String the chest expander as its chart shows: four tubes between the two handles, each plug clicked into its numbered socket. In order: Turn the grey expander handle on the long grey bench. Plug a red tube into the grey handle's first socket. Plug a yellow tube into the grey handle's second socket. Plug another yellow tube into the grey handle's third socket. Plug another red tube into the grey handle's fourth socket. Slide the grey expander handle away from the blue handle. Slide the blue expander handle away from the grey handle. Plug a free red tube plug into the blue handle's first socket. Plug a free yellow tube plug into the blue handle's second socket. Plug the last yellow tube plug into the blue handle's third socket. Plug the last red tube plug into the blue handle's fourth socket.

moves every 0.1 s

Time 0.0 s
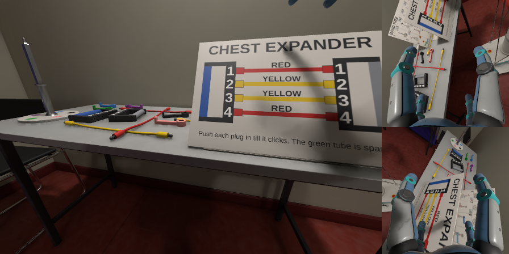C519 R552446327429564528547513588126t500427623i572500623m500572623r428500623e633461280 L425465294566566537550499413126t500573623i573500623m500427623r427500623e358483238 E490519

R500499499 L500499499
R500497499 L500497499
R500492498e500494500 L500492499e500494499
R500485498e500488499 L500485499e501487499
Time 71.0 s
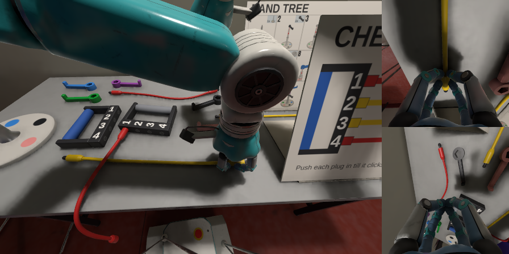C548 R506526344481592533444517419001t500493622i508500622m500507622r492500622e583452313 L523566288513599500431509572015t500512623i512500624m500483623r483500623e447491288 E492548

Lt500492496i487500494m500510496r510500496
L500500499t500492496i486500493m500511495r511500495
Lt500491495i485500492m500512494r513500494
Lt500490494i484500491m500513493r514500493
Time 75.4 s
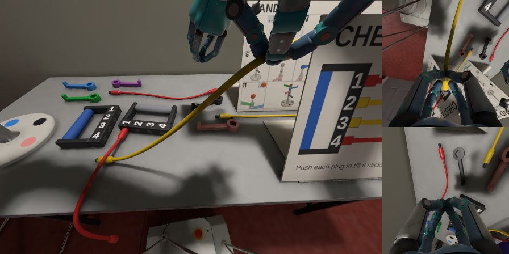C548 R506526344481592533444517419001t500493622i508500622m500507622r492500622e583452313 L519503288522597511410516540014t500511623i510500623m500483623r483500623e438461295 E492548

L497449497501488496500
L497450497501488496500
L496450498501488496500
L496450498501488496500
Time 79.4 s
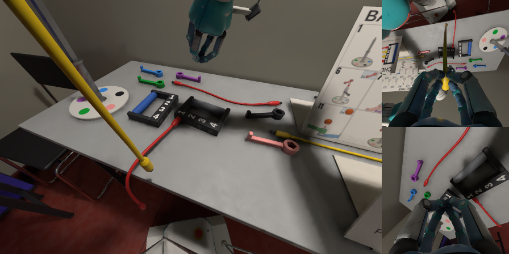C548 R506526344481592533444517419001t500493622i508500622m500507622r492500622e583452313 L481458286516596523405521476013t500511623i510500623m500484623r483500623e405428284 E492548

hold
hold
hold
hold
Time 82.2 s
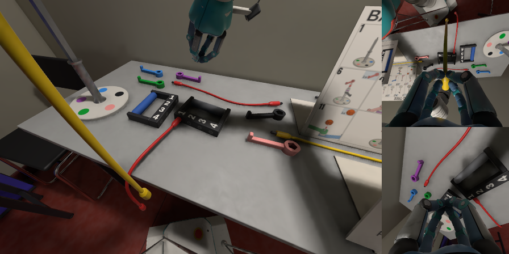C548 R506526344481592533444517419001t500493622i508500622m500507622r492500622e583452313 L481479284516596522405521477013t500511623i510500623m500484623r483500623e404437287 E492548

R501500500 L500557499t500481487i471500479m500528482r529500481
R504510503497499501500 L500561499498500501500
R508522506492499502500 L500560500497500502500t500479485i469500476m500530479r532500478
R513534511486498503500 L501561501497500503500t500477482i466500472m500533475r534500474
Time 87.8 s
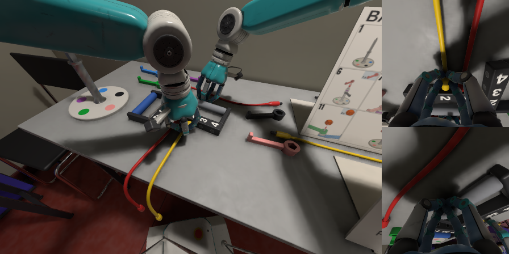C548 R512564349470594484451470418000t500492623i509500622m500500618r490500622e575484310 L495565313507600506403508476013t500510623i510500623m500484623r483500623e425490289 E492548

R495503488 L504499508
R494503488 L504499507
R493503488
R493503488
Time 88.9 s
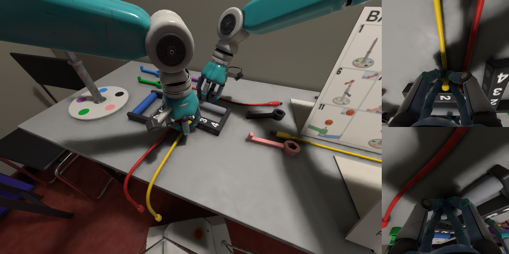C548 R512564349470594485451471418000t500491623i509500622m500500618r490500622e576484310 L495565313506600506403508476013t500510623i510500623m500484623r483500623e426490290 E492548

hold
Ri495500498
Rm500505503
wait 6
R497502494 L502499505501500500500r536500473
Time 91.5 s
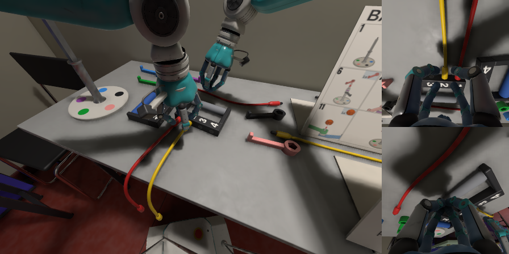C548 R515551351470594484452470417000t500493622i509500622m500505620r491500622e581476312 L493554312506600506406508468032t500523622i522500622m500478622r478500622e422483291 E492548

R512463481515492493500 L496490504501472497500t500501501i502500501m500498501r498500501
R516459475519489492500 L495494503500469497500i501500501m500499501r498500501
R518454471520488491500 L495495504500469496500
R520451468521487491500 L494496505501468497500t500501500
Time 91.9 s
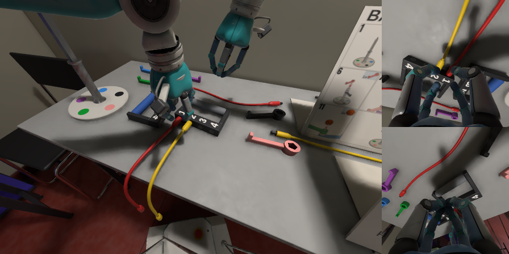C548 R522534342482598506463499407000t500493622i509500622m500506621r491500622e594457310 L491551315507599510428512431033t500523623i523500623m500477623r477500623e419485290 E492548

R520451467521487491500 L494496506501468497500m500499500
R520452467518487492500e521458484 L495496506501468497500i501500500
R520453467513486492500 L495497506501468496500e497504498
R520453467505486494500 L494498505501468496500
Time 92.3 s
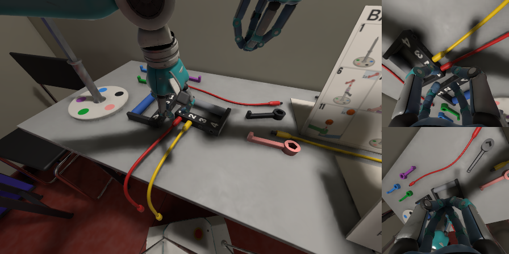C548 R530515331489595528480526405000t500493622i509500622m500506621r491500622e604439303 L489550317505599514463515408034t500524623i523500623m500476623r477500623e418487289 E492548

R520454468498485495500 L494497506501469497500
R521454467496485495500 L495498506500469498500
R521455467496485495500 L495498506500468498500
R519458469495486496500 L494498506501468498500
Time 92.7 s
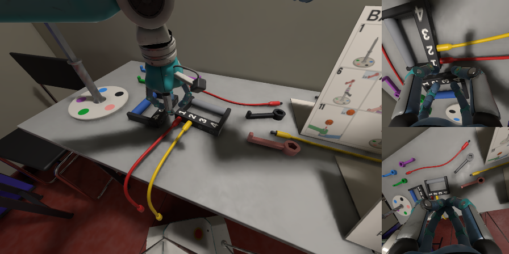C548 R540494315491596526506526404000t500493622i509500622m500506621r491500622e616428292 L486550321501599517516517403034t500524623i524500623m500476623r477500623e418491288 E492548

R516463473495488496500 L494498506501469498500
R512472479497490497500 L494498506501468498500
R508481486498493498500 L494498506501468498500e505504499
R504490492 L494498506501468498500
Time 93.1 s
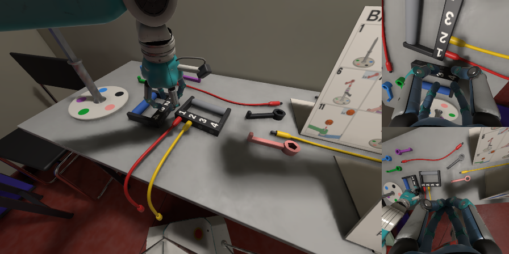C548 R545482306491598520521522405000t500493622i509500622m500506621r491500622e621424283 L483549324495598517559517421034t500524623i524500623m500476623r477500623e420493287 E492548

R501496497 L495498507501469498500
L495499506500471498500
Ri495500497 L495499505500474498500
L496498503501480499500
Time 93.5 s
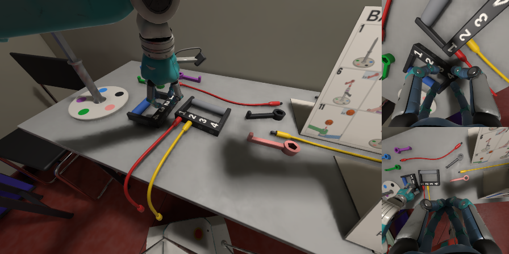C548 R546481305492598520521521405000t500493622i509500622m500506621r491500622e622424283 L481549326490598515587516454034t500524623i524500623m500476623r477500623e422496286 E492548

L498498502501486500500
L499499501500493500500
L500499500
hold
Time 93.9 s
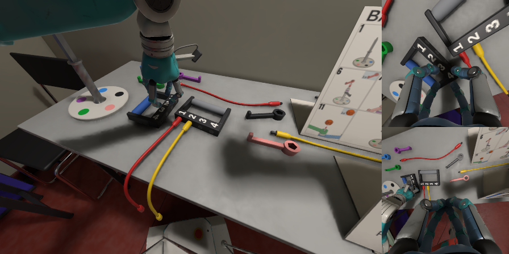C548 R546481305492598520521521405000t500493622i509500622m500506621r491500622e622424283 L480549327488598514593516466034t500524623i524500623m500476623r477500623e423497286 E492548

hold
Ri495500498
B500500496
B500500488
Rm500498499 B500500476
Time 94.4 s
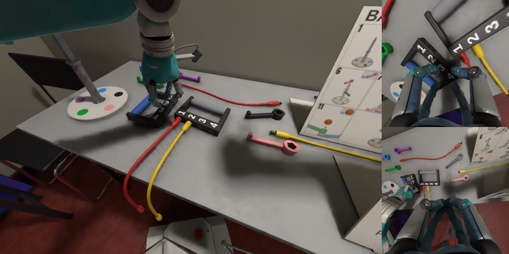C548 R546481305492598519521521404000t500493622i509500622m500506621r491500622e622424283 L480549327488598514592516465034t500524623i524500623m500476623r477500623e424497286 E492548

R501498498500500500500 B500499464
B500498455
R501499500r505500497 L501499500 B500497446
B500495438
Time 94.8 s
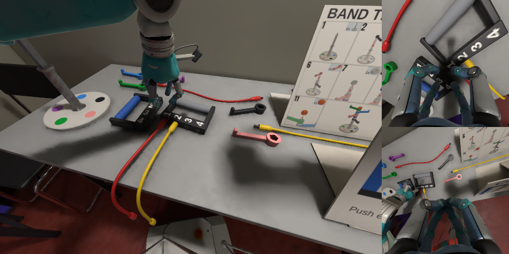C548 R546481305492598519521521404000t500493622i508500622m500506621r491500622e622424283 L480549327488598514592516465034t500524623i524500623m500476623r477500623e424497286 E492548

B500494431
Rr505500498 B500491428
R500499499 L501499500 B500489425
B500487425
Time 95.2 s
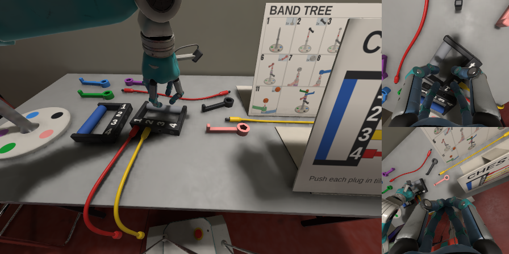C548 R546481305492598519521521405000t500493622i508500622m500506621r491500622e622424283 L481549327488598514592516465034t500524623i524500623m500476623r477500623e424497286 E492548

R501499500 B499484427
B499481430
B498478432
B498476438
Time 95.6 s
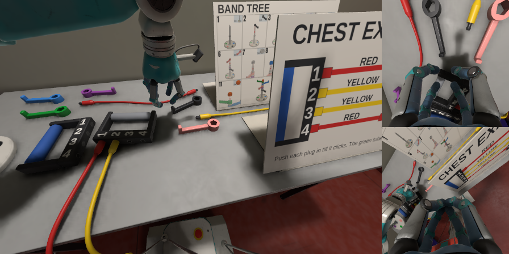C548 R546481305492598520521521404000t500493622i508500622m500506621r492500622e622424283 L481549327488598514592516465034t500524623i524500623m500476623r477500623e424497286 E492548

B498474439
B499472443
B499469452
B500468461
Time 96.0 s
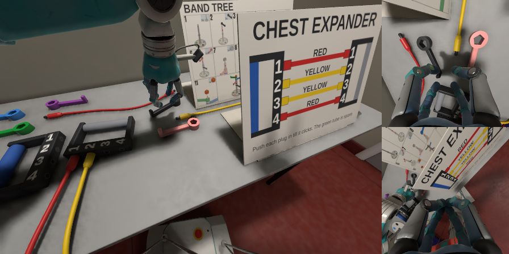C548 R546481305492598519521521404000t500493622i508500622m500506621r492500622e622424283 L481549327488598514592516465034t500524623i524500623m500476623r477500623e424497286 E492548

B502466467
R500499499 L500498499 B503465477
hold
hold
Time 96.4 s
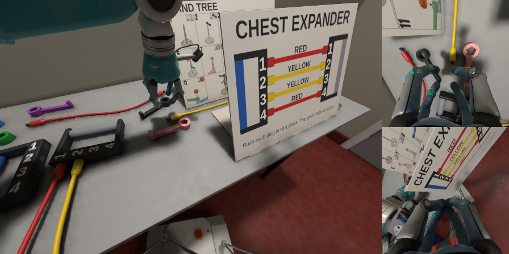C548 R546481305492598519521521404000t500493622i508500622m500506621r492500622e622424283 L481549327488598514592516465034t500524623i524500623m500476623r477500623e424497286 E492548

R499498499 L499499499
hold
hold
hold
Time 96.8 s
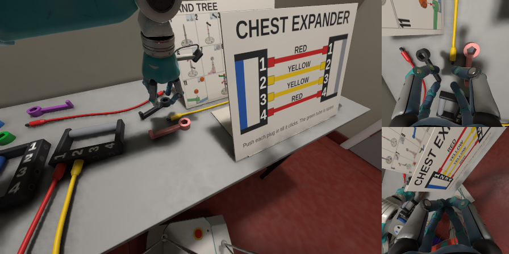C548 R546481305492598519521521404000t500493622i508500622m500506621r492500622e622424283 L481549327488598514592516465034t500524623i524500623m500476623r477500623e424497286 E492548

Ri494500497
hold
hold
hold
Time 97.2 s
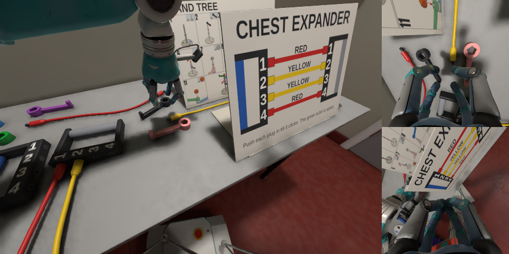C548 R546481305492598519521521404000t500493622i508500622m500506621r492500622e622424283 L481549327488598514592516465034t500524623i524500623m500476623r477500623e424497286 E492548

L502505499496500499500t500498499i497500499m500503499r503500499 B500500500
L504511499491499499500t500494498i492500497m500508497r508500497
L508514497487499498500t500498499i497500499m500503499r503500499
R498499501500499500500 L502518500485497498500t500496499i494500498m500506498r507500498
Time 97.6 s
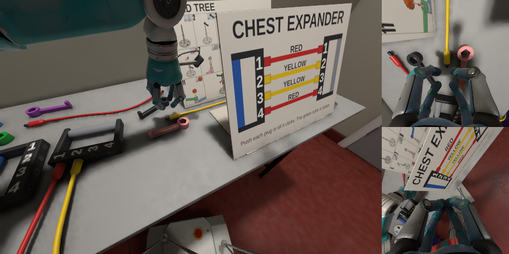C547 R546481305492598520521521405000t500493622i508500622m500506621r492500622e622424284 L482552327489599505593512465027t500520622i520500621m500480621r480500622e428498286 E492548

L501518501488498498500t500503502i503500502m500496502r496500502
L503513498493499499500
R502498496 L504511497497500499500t500503501i504500502
R502499498500501500500 L503513499
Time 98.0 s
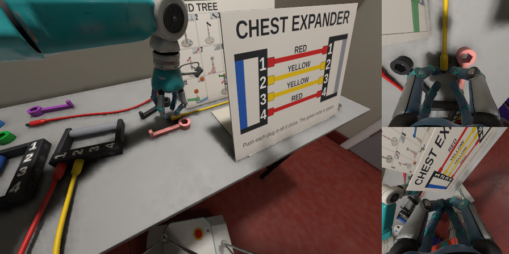C548 R546481306492598520522521405000t500493622i508500622m500506621r492500622e621424283 L483560326492599489594504466031t500522623i521500623m500478623r478500623e434499286 E492548

R501499500 L501514501
L501511500i501500500
L500505499
Lt500496500i496500500m500504500r505500500
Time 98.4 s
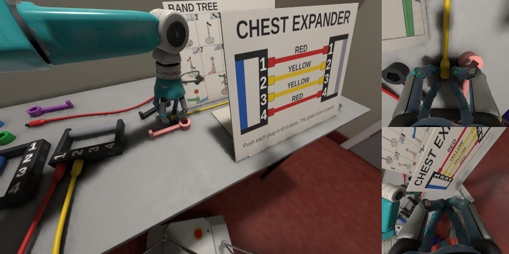C548 R546481305492598519521521404000t500493622i508500622m500506621r492500622e622424283 L484565326492599488594504466032t500523623i522500623m500477623r478500623e436500284 E492548

L500499500i495500500m500505500
Lt500495500m500505500r506500500
Lt500495500i495500500m500505500r506500500
Lt500501500i499500500m500505500r506500500
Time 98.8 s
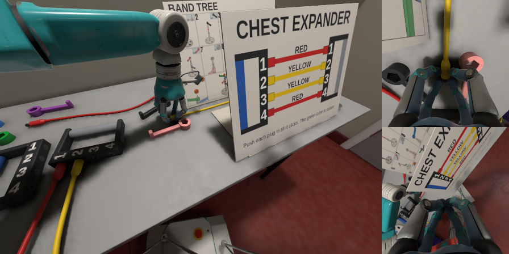C548 R546481305492598519521521404000t500493622i508500622m500506621r492500622e622424283 L484566327492599489594504466022t500518623i519500624m500482623r483500624e436500284 E492548

Lm500505500r506500500
R500499499 Lm500505500r506500500
Lm500506500r506500500
Lm500506500r502500499
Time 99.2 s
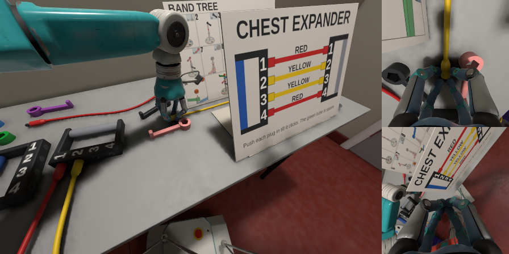C548 R546481305492598519521521404000t500493622i508500622m500506621r492500622e622424283 L484566327492599489594504466020t500520623i519500624m500487623r488500624e436500284 E492548

Ri495500497 Lm500506500
Lt500494498i490500496m500509495r511500494
Lm500509494
Lt500494497i490500496m500509493r513500494
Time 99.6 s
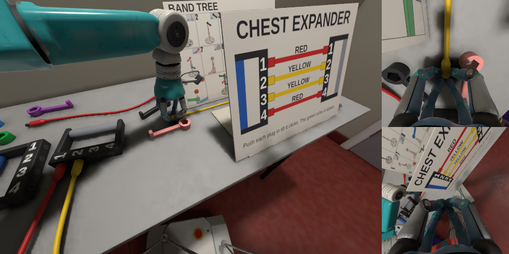C548 R546481305492598519521521404000t500493622i508500622m500506621r492500622e622424283 L484566327492599489594504466015t500518623i516500623m500489624r489500624e436500284 E492548

Lt500494497i491500495m500510493r513500493
Lt500493497i489500495m500512493r514500492
Lt500493497i488500494m500513493r515500492
Lt500492497i487500494m500514493r516500491
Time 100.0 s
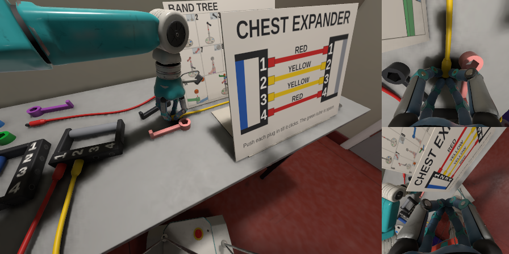C548 R546481305492598519521521404000t500493622i508500622m500506621r492500622e622424283 L484565327492599489594504466013t500517622i516500623m500490622r491500623e436500284 E492548

Lt500492496i485500492m500514491r517500490
L501501500t500492496i484500492m500512493
Lt500491495i483500490m500512492r516500490
Lt500490495i481500490m500513492r517500489
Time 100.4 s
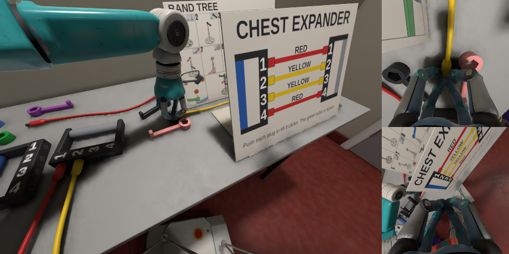C548 R546481305492598519521521404000t500493622i508500622m500506621r492500622e622424283 L484565327492599489594504466008t500516622i516500623m500495620r494500622e436500285 E492548

L500501499t500489495i480500489m500514491r518500488
Lt500488494i479500488m500515490r519500487
Lt500488493i478500487m500516489r520500486
Lt500487493i477500486m500517488r521500485
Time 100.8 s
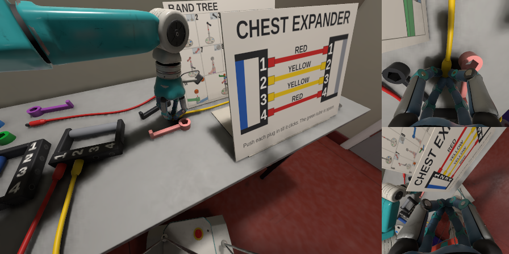C548 R546481305492598519521521404000t500493622i508500622m500506621r492500622e622424283 L484565327492599489594504466007t500516622i516500623m500495620r494500622e436500284 E492548

L498501499t500486492i476500485m500518487r522500484
L492501497501501501500t500485492i474500484m500519486r523500483
L486501494502501502500t500485491i473500483m500520485r524500482
L483500493503500502500t500484490i472500481m500521484r524500481
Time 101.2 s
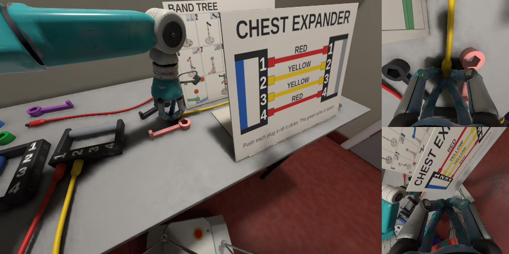C548 R546481305492598519521521404000t500493622i508500622m500506621r492500622e622424283 L481565326491599491593505465007t500516622i516500623m500495620r495500621e432501284 E492548

L484500493503500502500t500483490m500522483r525500480
L486500494503500502500t500482489i471500479m500523482r526500479
L488500495t500483490i472500480m500521483r525500480
Lt500488494i480500488m500512491r514500489
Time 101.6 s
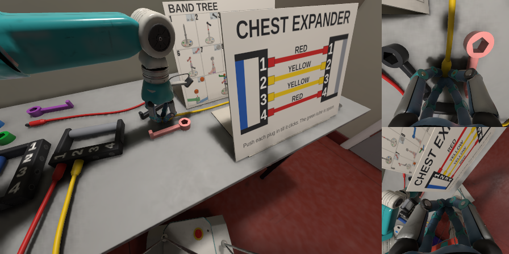C548 R546481305492598519521521404000t500493622i508500622m500506621r492500622e622424283 L475565323489599495593508465007t500516622i516500623m500495620r495500621e425503282 E492548

Lt500501500i498500498m500492501r493500500
Lt500509502i508500500m500480503r481500502
L499500499t500510501i510500500
Lt500510501i511500501m500485503r486500502
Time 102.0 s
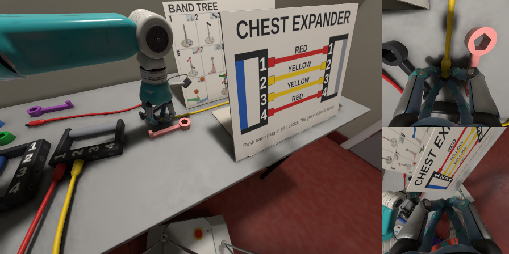C548 R546481305492598519521521404000t500493622i508500622m500506621r492500622e622424283 L475566323489599494593509465027t500522623i521500622m500482622r482500622e425503282 E492548

Lt500504501i505500501
Lt500500501i501500500
Lt500498500i499500500
hold
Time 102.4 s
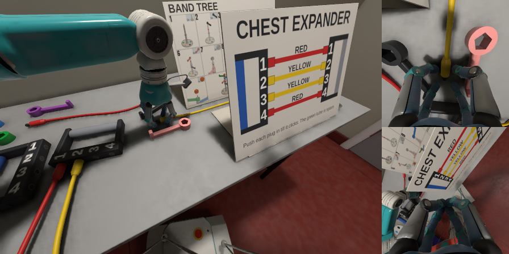C548 R546481305492598519521521404000t500493622i508500622m500506621r492500622e622424283 L475566323489599494593509465036t500525624i526500623m500475623r476500623e425503282 E492548

L503498500
L508497502e507495504
L512497504
L513496505
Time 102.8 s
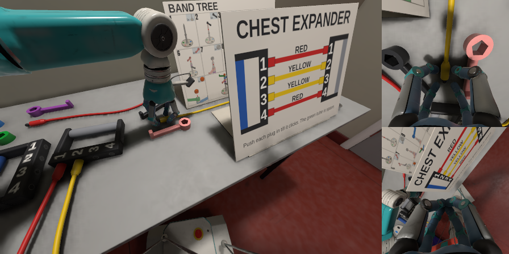C548 R546481305492598519521521404000t500493622i508500622m500506621r492500622e622424283 L477565324489599494593509465036t500525623i525500623m500475623r476500623e428502283 E492548

L511497503
hold
L501498500
hold
